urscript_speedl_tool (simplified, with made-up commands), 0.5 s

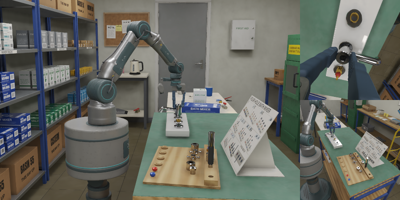R 165 400 2052, -1 100 -2, -100 0 7, 35. Base. Camera 528, 0 17 98, 100 0 0

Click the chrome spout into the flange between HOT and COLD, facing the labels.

speedl(in_tool([-0.001, -0.001, 0.009, 0.00, 0.00, 0.00]), a=5)
rq_move(255)
set_base([0.000, 0.000, 0.000])
